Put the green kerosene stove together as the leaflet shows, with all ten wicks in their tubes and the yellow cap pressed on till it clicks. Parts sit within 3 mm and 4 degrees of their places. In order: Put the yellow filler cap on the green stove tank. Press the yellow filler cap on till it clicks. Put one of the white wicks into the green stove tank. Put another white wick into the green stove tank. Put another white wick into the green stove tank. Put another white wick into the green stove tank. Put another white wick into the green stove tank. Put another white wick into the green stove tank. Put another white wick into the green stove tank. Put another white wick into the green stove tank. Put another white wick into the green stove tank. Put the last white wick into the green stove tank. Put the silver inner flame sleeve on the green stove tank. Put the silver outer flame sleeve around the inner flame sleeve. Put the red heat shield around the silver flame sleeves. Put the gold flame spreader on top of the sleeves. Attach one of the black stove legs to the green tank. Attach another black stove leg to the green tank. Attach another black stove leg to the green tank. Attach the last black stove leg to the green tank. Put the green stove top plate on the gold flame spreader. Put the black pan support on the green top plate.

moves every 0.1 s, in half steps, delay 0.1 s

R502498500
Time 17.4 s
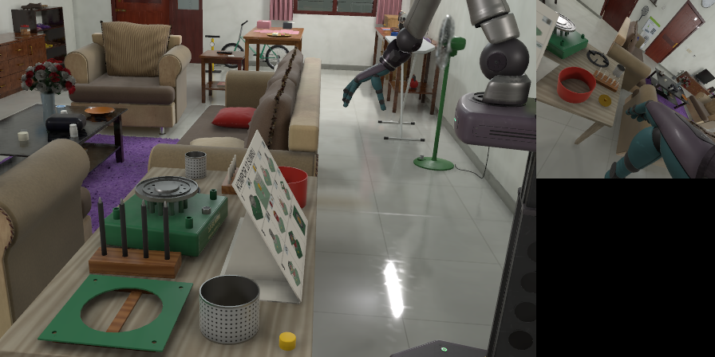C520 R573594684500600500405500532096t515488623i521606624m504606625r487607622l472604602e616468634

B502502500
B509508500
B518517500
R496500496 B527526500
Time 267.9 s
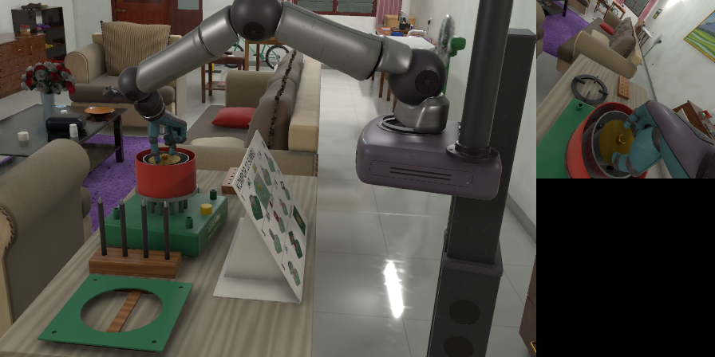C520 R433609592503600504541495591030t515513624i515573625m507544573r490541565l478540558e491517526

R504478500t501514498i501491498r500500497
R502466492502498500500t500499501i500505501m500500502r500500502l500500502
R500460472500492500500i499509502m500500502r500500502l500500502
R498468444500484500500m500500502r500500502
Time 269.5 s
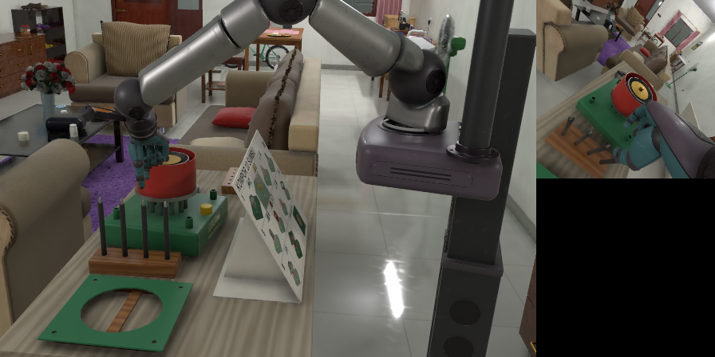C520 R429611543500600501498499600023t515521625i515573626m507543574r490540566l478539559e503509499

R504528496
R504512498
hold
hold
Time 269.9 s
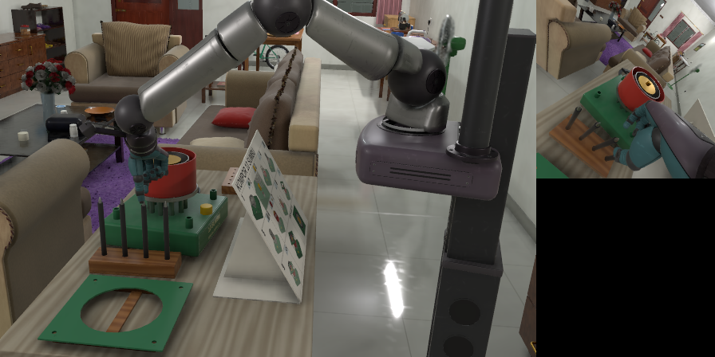C520 R429616542500600501497499600023t515521625i515573626m507543574r490540566l478539559e502511499

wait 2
R502510500t500507500i500494500
R502524500498500502500
R502538500t500506500i500494500
R502546500t500505500i500494500
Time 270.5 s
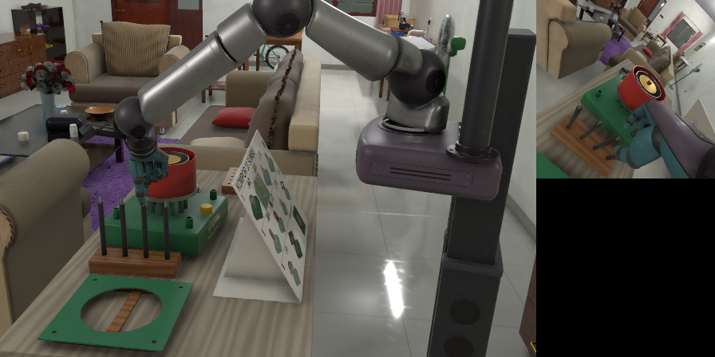C520 R429618542500600500497500600015t515526625i515568626m507543574r490540566l478539559e501513499

R502546502t500505500i500494500
R502540502t500505500i500494500
R504528502t500505500i501494500
Rt500505500i501494500
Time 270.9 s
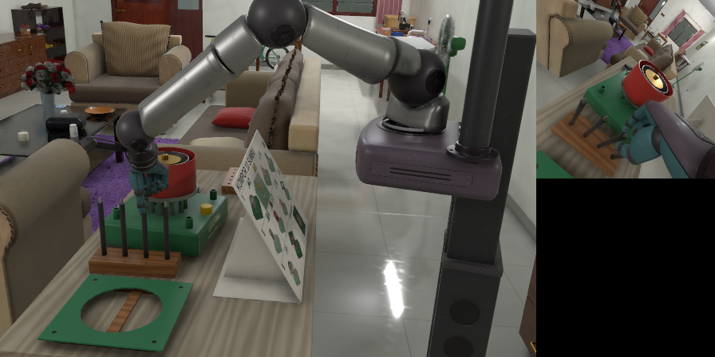C520 R429625542500600500497500600005t515532625i515562626m507543574r490540566l478539559e499517498

Rt500505500i501494500
Rt500502499i500497499
Rt500506498i500494498m500500499r500500499
Rt501511496i502490496m500500497r500500497l500500497
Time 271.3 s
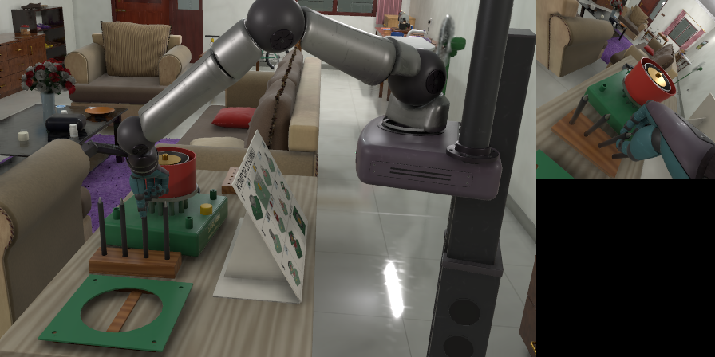C520 R429626542500600500497500600001t515534625i516558626m507544574r490540566l478539559e499518498

Rt501513495i502488495l501500497
Rt501512496m500500497r500500497
Rt501512496i502487495m500500497r500500497l501501498
Rm500500497l501501498
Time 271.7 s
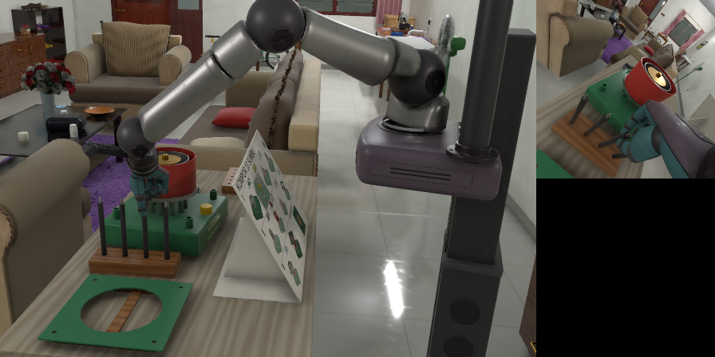C520 R429626542500600500497500600000t515536624i516557625m507544570r490540562l479540556e499518498

Ri502488496m500500497r500500497l500500498
Rm500500497r500500497l500500498
R502494502
R502482502m500500497r500501497l500501498
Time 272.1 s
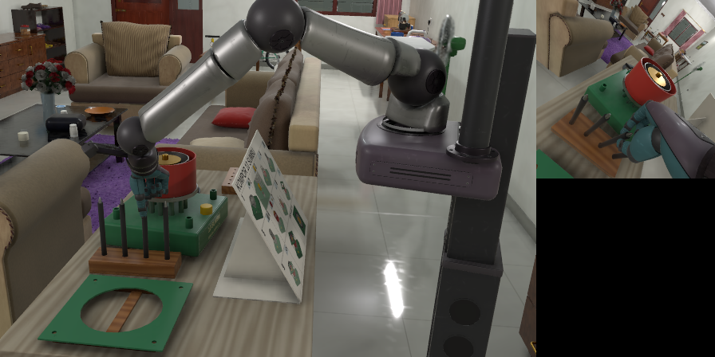C520 R429626542500600500497500600000t515536624i516557625m507544567r490540559l479540554e499518498

R502466502
R502446502
R500430504m500501498r499501499l500501499
R490412516
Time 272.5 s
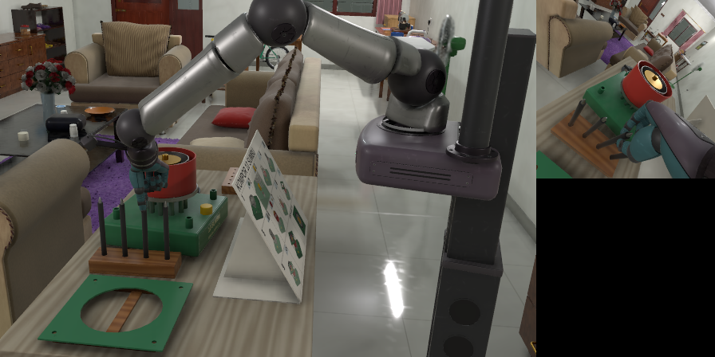C520 R429621542500600500497500600000t515536624i516557625m507544565r490541557l478541552e500515498

R478402534500502500500
R460404560r500502499
R444414582502504500500
R432428598
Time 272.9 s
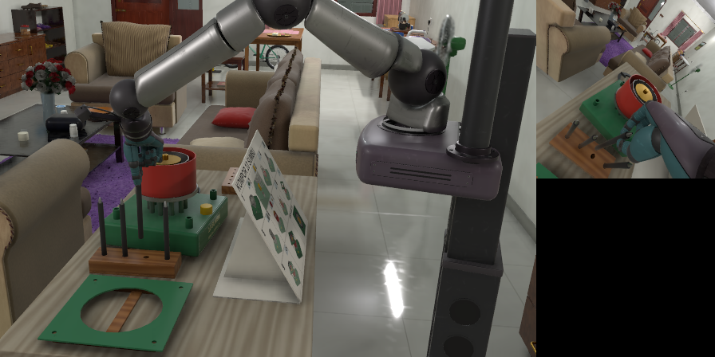C520 R423606549500600500498500600000t515536624i516557625m507545563r490543556l478542551e501508504

R426438606504504500500
R426446608
R430454604
R440464588502502500500
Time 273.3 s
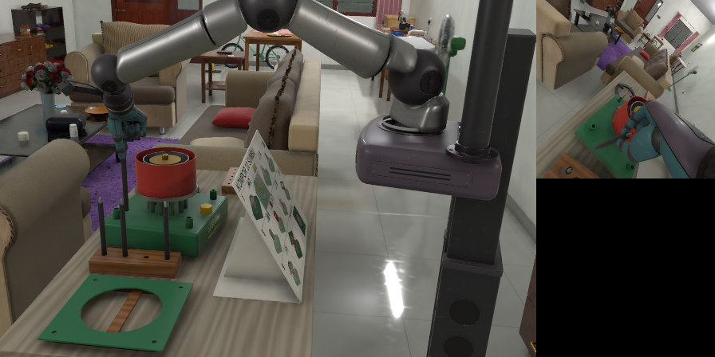C520 R412598563500600501500499600000t515536624i516557625m507545563r490543556l478542551e496511513

R454478570
R472502544
R486526526
R496542512
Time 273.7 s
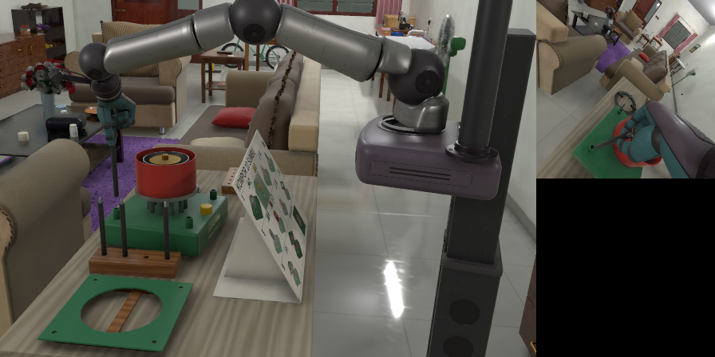C520 R405596573501600502501498600000t515536624i516557625m507545563r490543556l478542551e490519524

R500544506500500502500
R502532502
hold
hold
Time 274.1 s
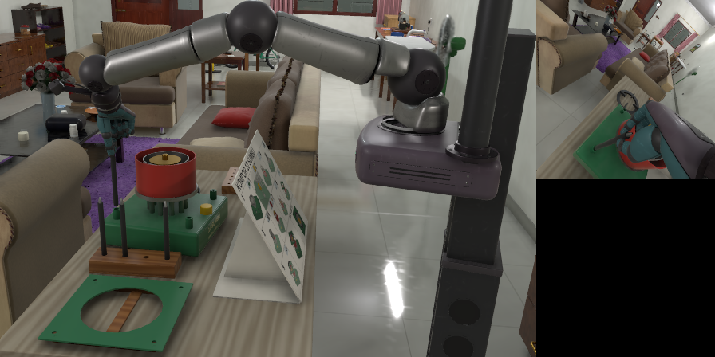C520 R404602574500600502501498600000t515536624i516557625m507545563r490543556l478542551e489523525

hold
hold
hold
hold
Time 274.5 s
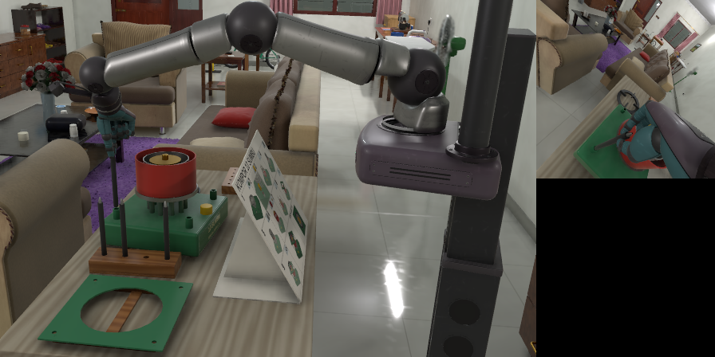C520 R404602574500600502501498600000t515536624i516557625m507545563r490543556l478542551e489523525

R504504502
R504510502
R504516502
R504516502
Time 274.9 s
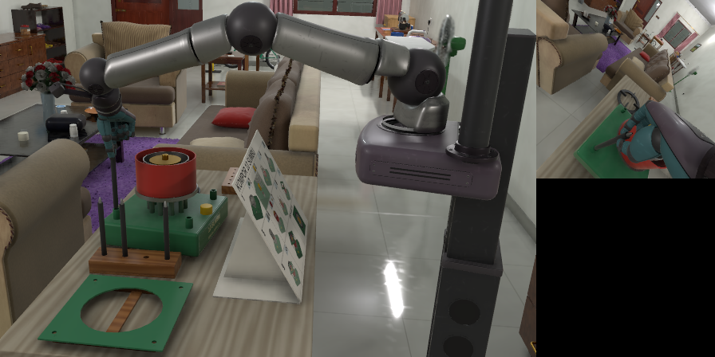C520 R404604574500600502501498600000t515536624i516557625m507545563r490543556l478542551e489524525

hold
hold
hold
hold
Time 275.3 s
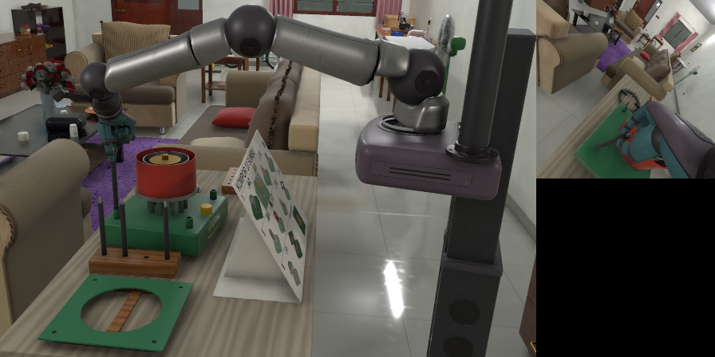C520 R404605574500600502501498600000t515536624i516557625m507545563r490543556l478542551e489524525

hold
R502510502
R502520504498500502500
R504528504
R504528504
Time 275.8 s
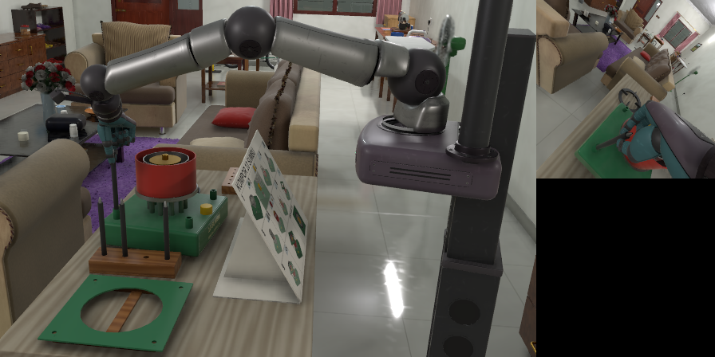C520 R404607574499600502501498600000t515536624i516557625m507545563r490543556l478542551e488525525

R504520502
hold
hold
hold
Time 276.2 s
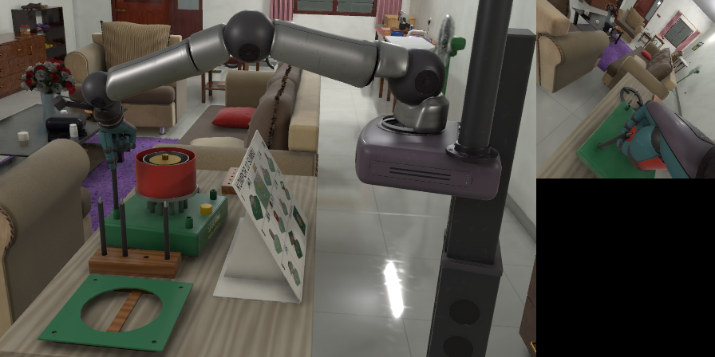C520 R404610574499600501501499600000t515536624i516557625m507545563r490543556l478542551e488527525

R504500502t501509497i501490497
Rt500503499i500497499
Rt500499500i500501500
Rt500497500i500503500
Rt500495500i499505500
Rt500484500i499516499m500498503r500498504l501498502
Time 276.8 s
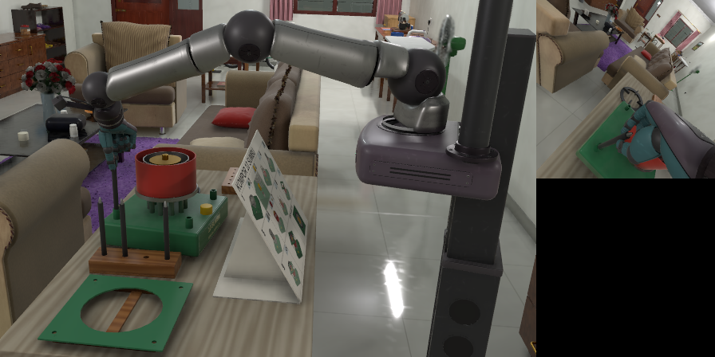C520 R404610574499600501501499600005t515532624i516560626m507545563r490543556l478542551e488527525

Rt500487500i499513500m500498505r500499503l500499503
Rt500492500m499499507r500498507l501498506
Rm499500506r500499504l500499504
Rm500501506l500500503
